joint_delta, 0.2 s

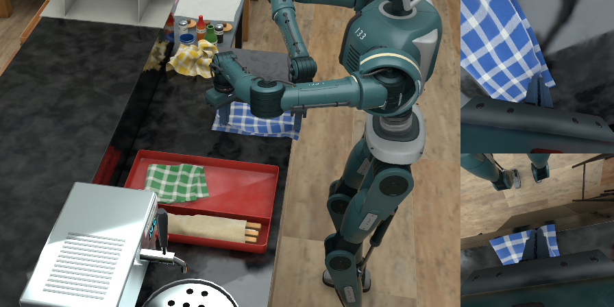R joints 94 -1 -108 112 86 -72 113, 267 67 26, 1 0 -100, 0 100 0, 3. L joints 91 22 -105 86 91 -75 23, 492 77 26, 1 0 -100, 66 75 1, 2. Torso joints 488. Base. Camera 245 1690 1359, 10 -73 -67, -99 -15 1

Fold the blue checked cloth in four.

R497500497499497502500501 L497499499499497502501501 B500500500
